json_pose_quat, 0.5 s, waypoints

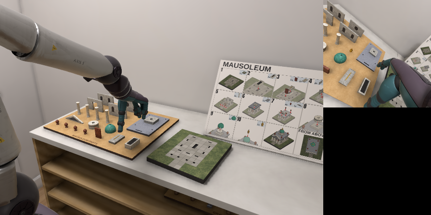R 490 13 104, 0 0 -100, 100 0 0, 96, tips 15 -12 123, 23 106 124, 6 106 125, -10 40 66, -21 39 60. Base. Camera -121 -458 486, 79 46 -40, 50 -86 0
{"arm": {"position": [0.490, 0.013, 0.104], "rotation": [0.000, 0.707, 0.707, -0.001], "gripper": 0.096, "thumb": [0.015, -0.012, 0.123], "index": [0.023, 0.106, 0.124], "middle": [0.006, 0.106, 0.125], "ring": [-0.010, 0.040, 0.066], "little": [-0.021, 0.039, 0.060]}, "base": [0.000, 0.000, 0.000]}

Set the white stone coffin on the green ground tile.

{"arm": {"position": [0.490, 0.013, 0.115], "rotation": [-0.001, 0.708, 0.706, -0.002], "gripper": 0.080, "thumb": [0.015, 0.000, 0.124], "index": [0.023, 0.091, 0.125], "middle": [0.006, 0.094, 0.125]}}
